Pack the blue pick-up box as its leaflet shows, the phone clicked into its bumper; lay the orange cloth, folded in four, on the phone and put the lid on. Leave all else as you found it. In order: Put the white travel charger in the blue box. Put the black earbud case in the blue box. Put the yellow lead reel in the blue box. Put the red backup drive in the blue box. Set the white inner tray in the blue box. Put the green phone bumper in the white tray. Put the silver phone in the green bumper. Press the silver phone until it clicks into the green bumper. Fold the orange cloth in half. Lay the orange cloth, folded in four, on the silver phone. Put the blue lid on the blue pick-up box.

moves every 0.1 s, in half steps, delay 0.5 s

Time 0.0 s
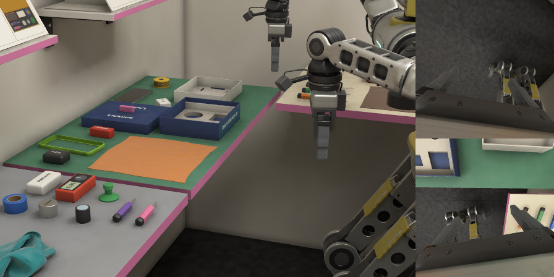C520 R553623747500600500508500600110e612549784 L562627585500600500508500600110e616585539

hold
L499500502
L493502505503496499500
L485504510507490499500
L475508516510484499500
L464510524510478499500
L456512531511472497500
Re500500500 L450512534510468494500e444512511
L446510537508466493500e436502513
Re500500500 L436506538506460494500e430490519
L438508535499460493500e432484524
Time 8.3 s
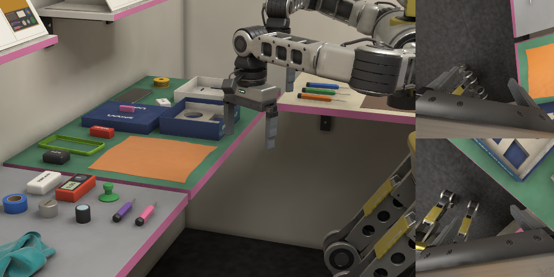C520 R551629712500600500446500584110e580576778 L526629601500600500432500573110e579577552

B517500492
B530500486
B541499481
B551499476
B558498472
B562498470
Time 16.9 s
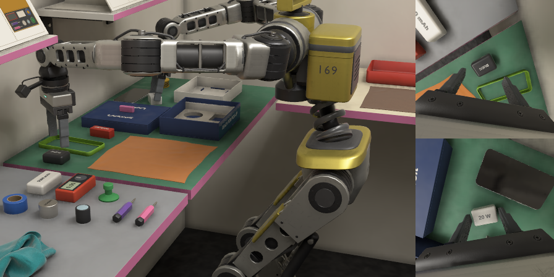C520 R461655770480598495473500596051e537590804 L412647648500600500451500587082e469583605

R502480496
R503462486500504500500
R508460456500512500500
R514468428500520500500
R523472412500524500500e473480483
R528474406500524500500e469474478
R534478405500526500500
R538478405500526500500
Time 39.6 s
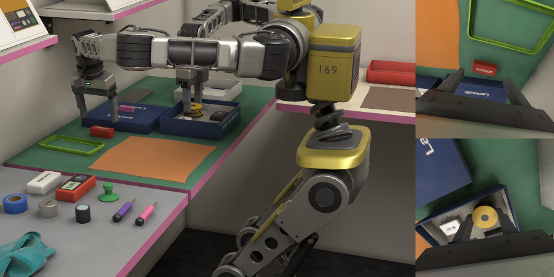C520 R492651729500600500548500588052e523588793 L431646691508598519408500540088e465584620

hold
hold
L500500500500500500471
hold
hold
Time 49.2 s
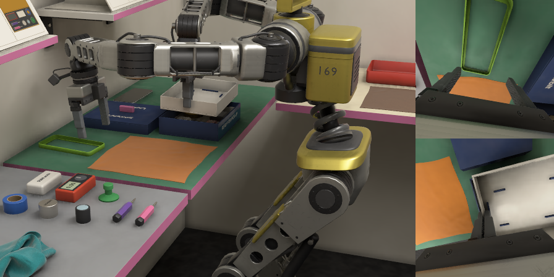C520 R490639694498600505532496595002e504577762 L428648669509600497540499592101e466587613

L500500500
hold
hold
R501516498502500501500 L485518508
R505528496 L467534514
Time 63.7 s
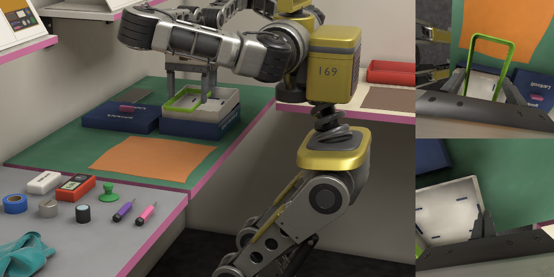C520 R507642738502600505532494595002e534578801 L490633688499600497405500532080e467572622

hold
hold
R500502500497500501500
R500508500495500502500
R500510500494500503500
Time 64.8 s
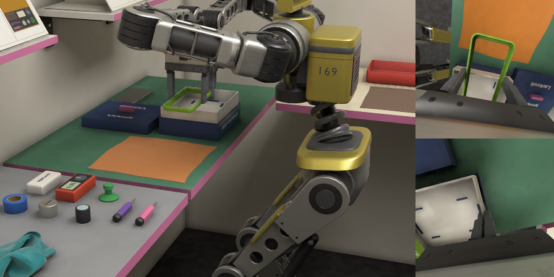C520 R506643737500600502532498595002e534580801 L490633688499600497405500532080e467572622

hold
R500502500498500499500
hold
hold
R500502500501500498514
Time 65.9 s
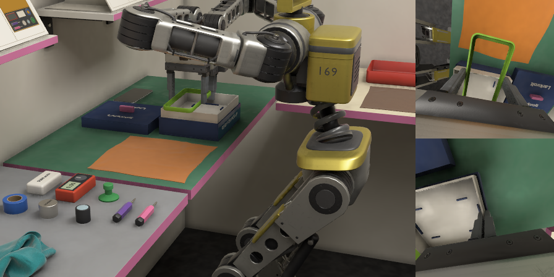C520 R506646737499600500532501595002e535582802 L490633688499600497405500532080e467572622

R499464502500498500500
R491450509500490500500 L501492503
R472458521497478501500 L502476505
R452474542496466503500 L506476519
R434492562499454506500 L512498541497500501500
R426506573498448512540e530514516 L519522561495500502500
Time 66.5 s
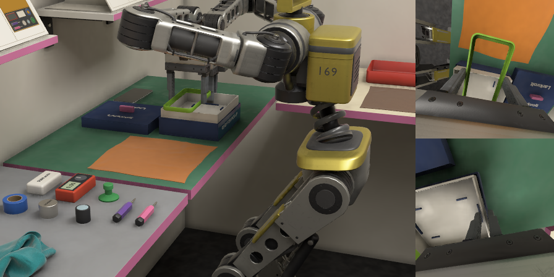C520 R506645737500600500532500595016e536581802 L490633688499600497405500532080e467572622

R427518579498446517540e537518520 L522534576495498502500
R433522582498446520540e536520517 L525536580495498502500
R437524582499448522538 L524532572495500502500
R439522583499448522500 L518532555496500503500
R441520584497448523500 L510536533499500502500
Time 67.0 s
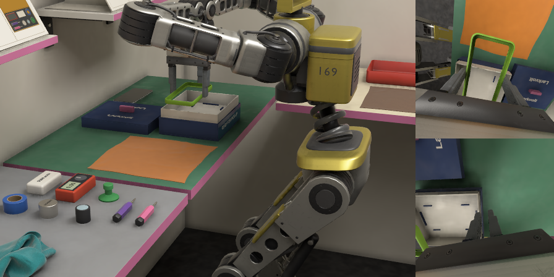C520 R497636745498600498508502600016e540580805 L491630692499600496405500532080e467570628

R440516581496448520500 L504540514
R435510578497448519500 L503534504
R428504570495446518500 L500524500
R423500563492446514500
R425500555493452508500e429508471
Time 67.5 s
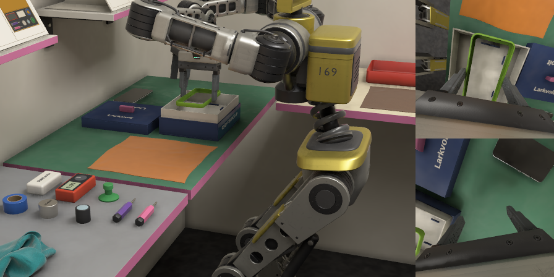C520 R479642767483598492460501592094e550585809 L497639711497599490405500531080e468573652

R437504541494460503500e423506462
R447506530495466502500 L501500498
R455510524494470499500
R469514515495478497500
R482516508496486498500
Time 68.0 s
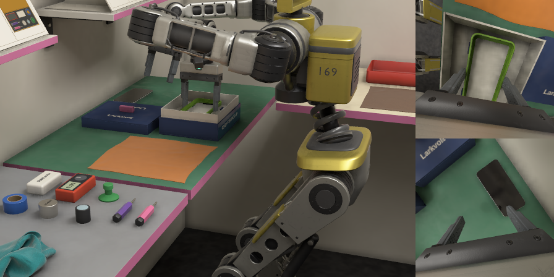C520 R461644787476594475422496563094e546591808 L498646713497599490405500532080e468577655

hold
R497504501500498500500
R500500500
hold
hold
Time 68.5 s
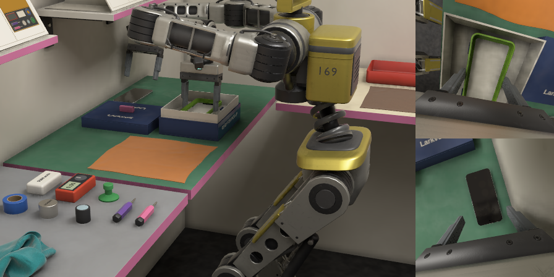C520 R448646795484592464408499538094e525594795 L498646713497599491405500532080e468577655

hold
L500506500
L499510502
L501508503
R499502497
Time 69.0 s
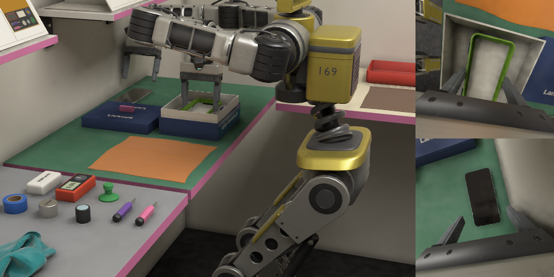C520 R447648796486591462406500534094e522594793 L498646713497600491405500532080e468577655

R493516483 L502500505
R489530466 L502500508
R485538456
R485536456 L501502503
R488530464 L500504500503500499500
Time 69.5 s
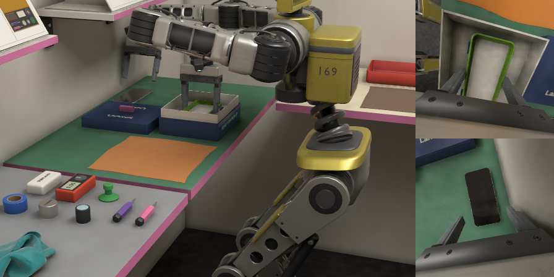C520 R446648796486591462406500534094e522594793 L498648713497600491405500532080e468577655

R492520477 L500506500505500498500
R497510489
L500502500
R500500500
R500500500500500500474
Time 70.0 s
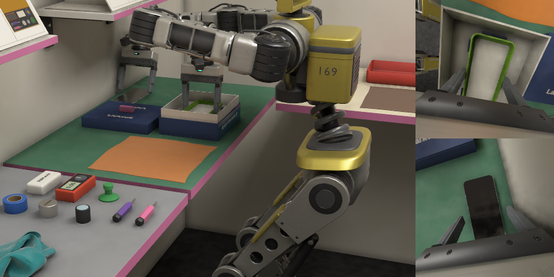C520 R443656786486591462406500534094e521598791 L499648714497600491405500532080e468578657

hold
hold
hold
hold
R500500500500500500494
hold
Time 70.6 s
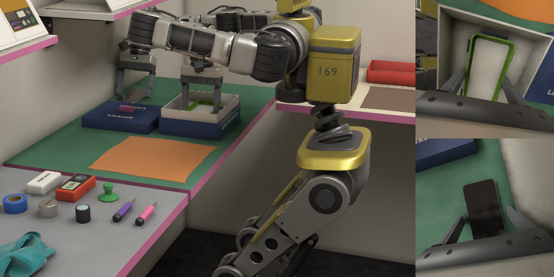C520 R443658784486591462406500534085e520599790 L498649714498600493405500532080e468578655

hold
R502480496501500503500 L500500500500500500508
R507462490e522476523
R522458471501500507500e543472542 Le502494501
R537466452502498508500
R547472435503498511500 L499486497500496500500
R548476419503498511500 L497466494501490498500
R549478410501498510500 L485460482503476499500
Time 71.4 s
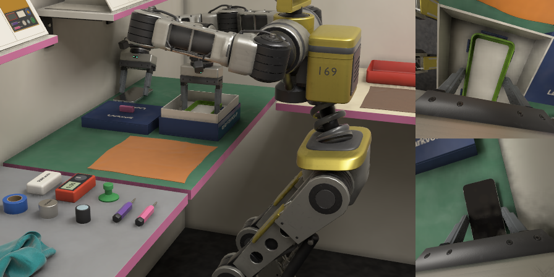C520 R443657784486591462406500534073e521599791 L498649714498600493405500532086e468578655

R545476408501498507500 L472468469503460499500
R542476407502498505500 L461476458503452499500
R540476406e499480502 L458480452504448502460
R538474405e491480495 L456480451504448502460
R538472405499498497500e481482489 L455482453504448502460
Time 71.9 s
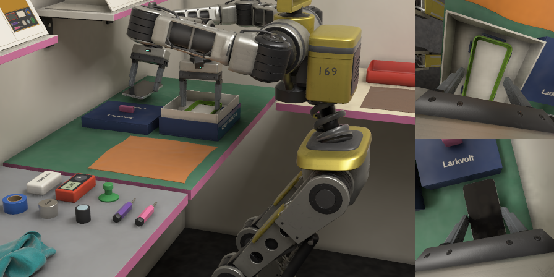C520 R453647768478591465406490533073e535593802 L498644713499600493404501526088e468576654

R537470406497498494500e471480482 L455482453503448499487
R535464407496500491500 L457480454502448501500
R534466412495500488500 L459480455502452501500
R531468421496498486500 L463480459504456502500
R525480441495498488500 L472486469501464503500
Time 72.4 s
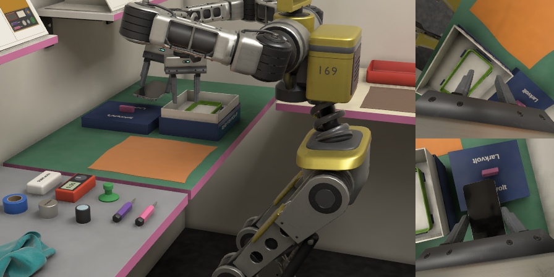C520 R464641743475590466406486533073e537589804 L487638702500600497402500481036e466572637

R516492463496500491500 L482490479499476502500
R510498482 L490494490500488500500
hold
hold
hold
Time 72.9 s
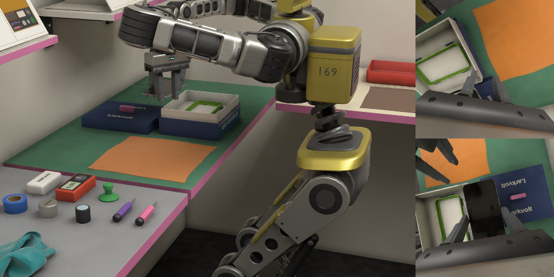C520 R473633720484591463405496532073e528584797 L476633690500600500420501440035e467570620

hold
R500500500
hold
hold
R530504496
R561510492499500502500e527494522
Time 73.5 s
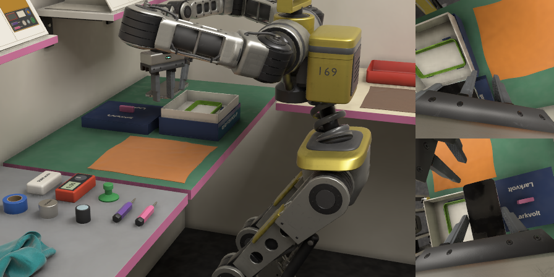C520 R475632716487591461405500532073e525584795 L474632688500600500425500434035e468570616

R580514491497500505500
R583516490499500506500
R574528490
R557536492498498504500
R531540497
R510538499499500502500
R500524500
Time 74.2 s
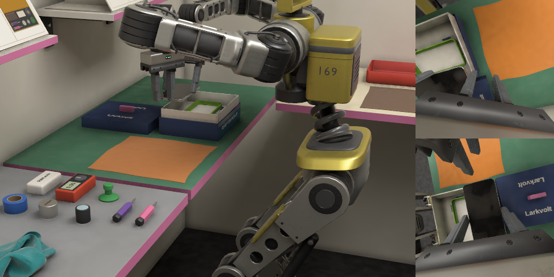C520 R485634715484591461405498532073e530583799 L474632688500600500425500434035e468570616

R501508503
R506498506 L500500500
R511498506
R509500505
R504502502501500498500
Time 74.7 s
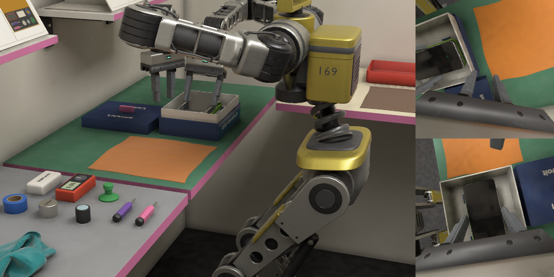C520 R498644713482590460405495532073e534588802 L474632688500600500425500434035e468570616

R500506500502500492500
R498508499502500488500
R498506499
hold
hold
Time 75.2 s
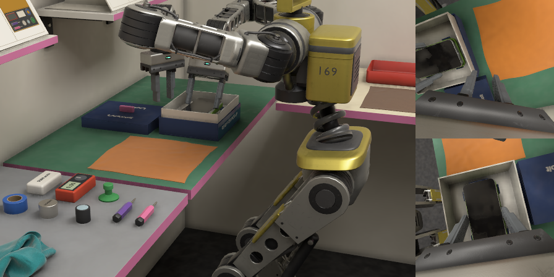C520 R499645714482590460405495532073e536589803 L474632688500600500425500434035e468570616

R500502500501500498510
R500500500501500498509
hold
hold
R500494500
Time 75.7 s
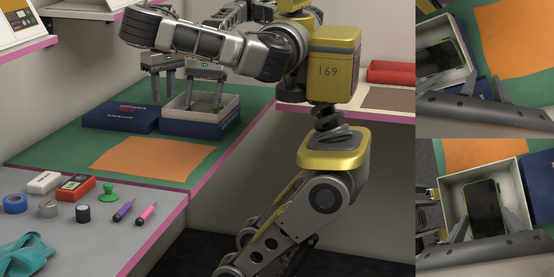C520 R499646714487591461405500532073e534589802 L474632688500600500425500434035e468570616

R500490500
R500492500
hold
hold
R500500500500500500460
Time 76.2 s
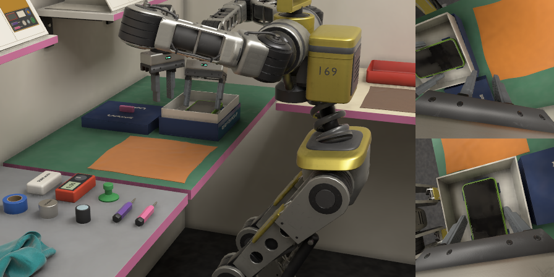C520 R499646714487591462405500532082e534589802 L474632688500600500425500434035e468570616

R500500500500500500460
R500500500500500500473
hold
hold
hold
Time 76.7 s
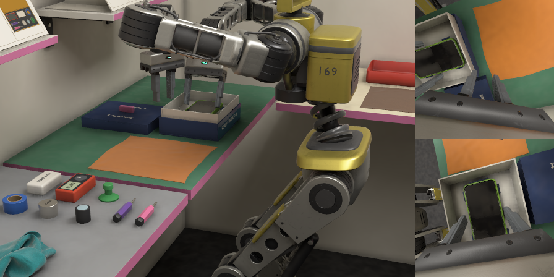C520 R499644714487591461405501532082e534588802 L474632688500600500425500434035e468570616

R500502500
R500508500
R500512500
R500512500
R500512500
R500516500
R500520500
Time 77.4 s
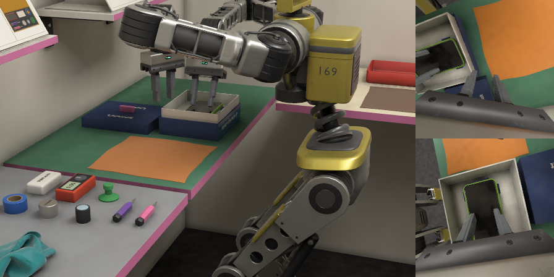C520 R499644714487591461405501532040e534588802 L474632688500600500425500434035e468570616

R500524500
R502526501501500498500e498506499
hold
hold
hold
R502534501
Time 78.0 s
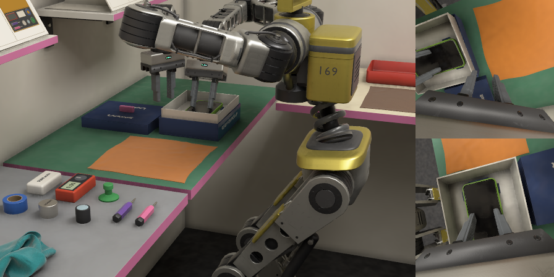C520 R499646714487591461405500532040e534589802 L474632688500600500425500434035e468570616

R502540501
hold
hold
R502540501
hold
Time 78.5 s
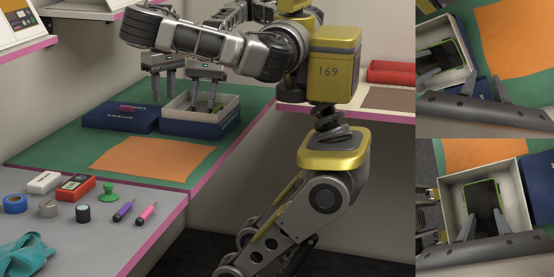C520 R499646714486591461405499532040e534589802 L474632688500600500425500434035e468570616

hold
R503514499504486497500
R504488500504472497495
R505460498503464499500
R504438497500464500500
R503448499500472500500
R502468501500482500500
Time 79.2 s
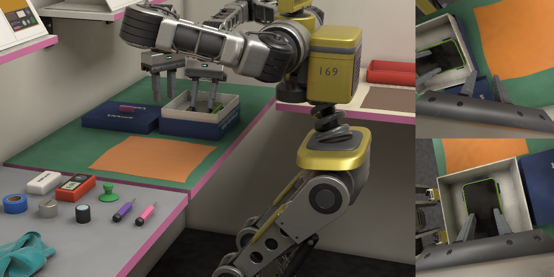C520 R499646714486591460405499532040e535589802 L475632688500600500425500434035e468570616

R502486501
R501496498500498500500
hold
hold
hold
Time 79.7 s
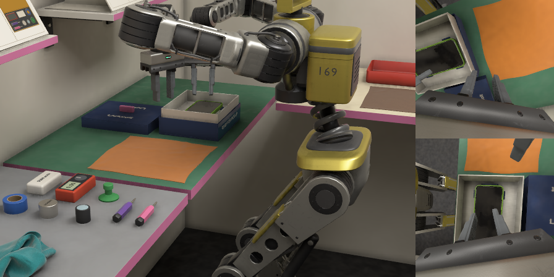C520 R500635714499591459400500503035e533585801 L474632688500600500425500434035e468570616

hold
R499502502
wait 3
B499500504
B497500514
B495500529
B493500544
L499500497 B491499557
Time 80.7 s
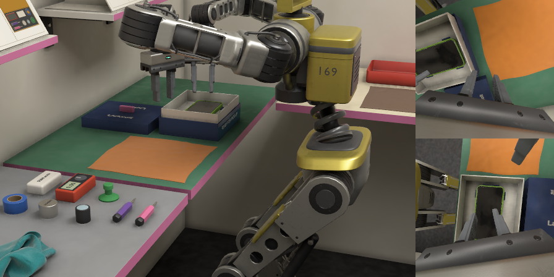C520 R500634714500591459400500501035e533584801 L474632688500600500425500434035e468570616

R499500497 B489499566
B488499570
B488500571
B489500569
B490499563
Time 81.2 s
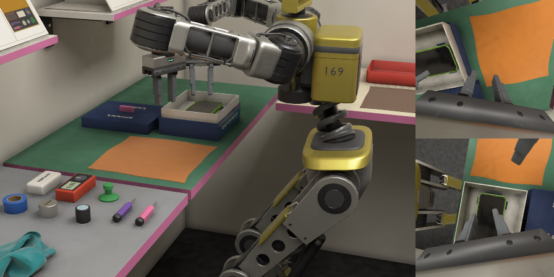C520 R499634707504591459400500491035e525584797 L476632678500600500432500427035e476570608

B492499553
B494499541
B496500526
R501502503 B498500511
L499500502
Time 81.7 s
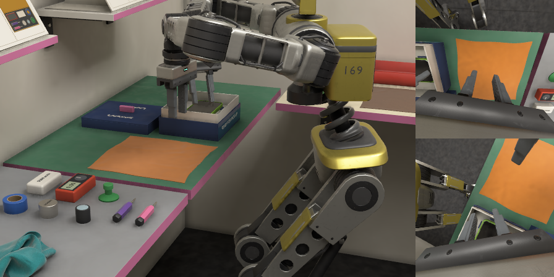C520 R501634687514591462406500466035e503584781 L486632653500600500453500412035e503570586

hold
hold
hold
R473506492511490506500 L504522497504496509500
R443512483521478511500 L506544497506494519500
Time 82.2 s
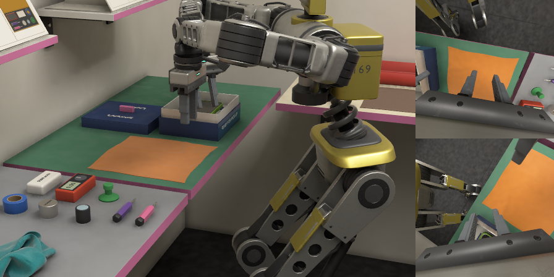C520 R504635679518591464410500456035e493584771 L492632644500600500463500407035e520570577

R424516472527468517500 L508554493508492523500
R415518472528464520500 L507550495508492523500
R408518473528464524500e476478410 L507538495507494517500
R404518471529464527500 L506524497504498509500
R403516470527464530500 L503510499502500505500
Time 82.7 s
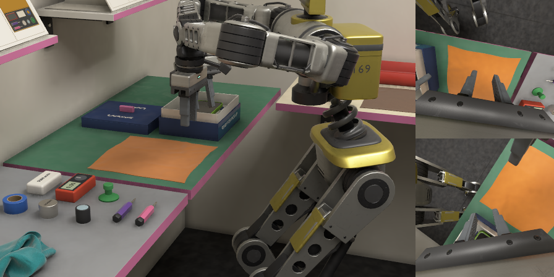C520 R500635679517594469412500452035e492584769 L493635644496600502464500407035e520570577

R404516468524462531500
R402514467521462532500
R403514465519464533500e503492427
R408514468516466534500
R418510471512468532500
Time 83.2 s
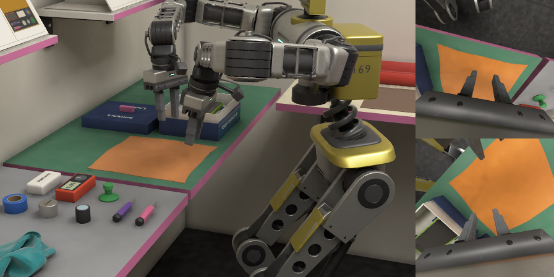C520 R476640671503600498433501426035e485580746 L494645643481598507469500405035e523576571

R440508476508476523500
R460506485503486515500
R481502494501494507500
hold
hold
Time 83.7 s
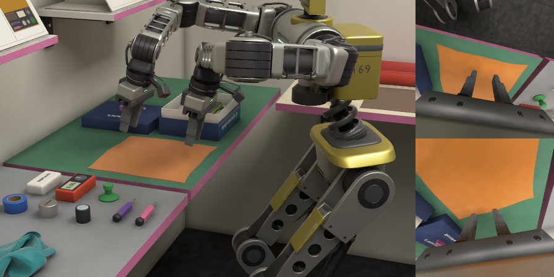C520 R451644662473595513460501408035e485579725 L494645643480598506469500405035e523576571

hold
hold
R496528503 L497526501
R492552507500502500500 L496552503501502498500
R491560509 L495560504
R494548506499502502500 L495550504500502500500e487520507
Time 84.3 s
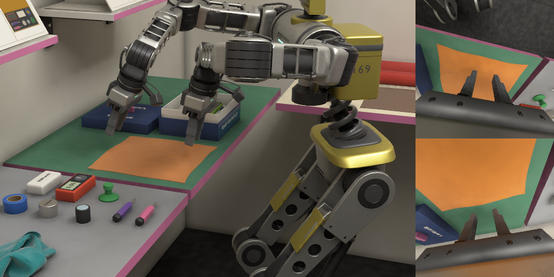C520 R444644660463592512469500405035e485580720 L494645643480598506469500405035e523576571

R498536504 L497536501
R499526502 L500524500
L500512500
R500506500
hold
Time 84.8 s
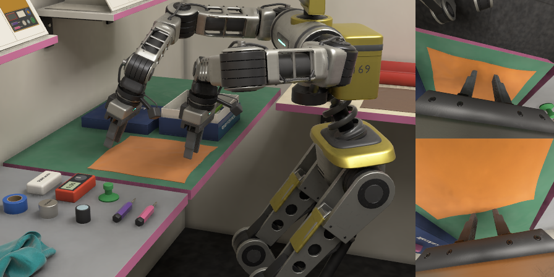C520 R442654661463592513468500405035e485585720 L493655644481598507468500405035e521581572

R500506500501500498493 L500504500500500500493
hold
L500504500500500500493
R500506500500500500493
L500504500501500498493
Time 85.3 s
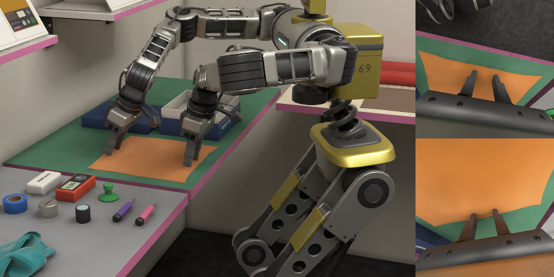C520 R442658661462592513467500406035e484588720 L493659644480598507467500405035e520583573

R499506502500500500493
L500504500500500500494
R499506502499500497494
L500504500500500500497
R500506500501500498497
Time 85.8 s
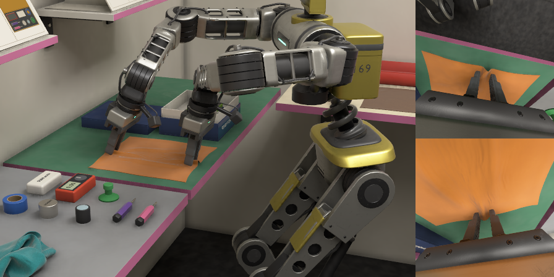C520 R442658661462592513467500406022e485588720 L493659644480598507467500405015e520583573

hold
R499506502500500500497
L500504500501500498497
L500504500501500498504
L500504500500500500504
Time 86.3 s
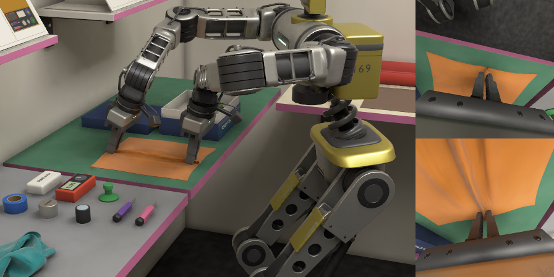C520 R442658661463592512467500406010e484588720 L493659644480598507468500405007e520583573

R501506503501500498497 L501504498498500499504
hold
hold
R499506502500500500504 L500504500500500500500
hold
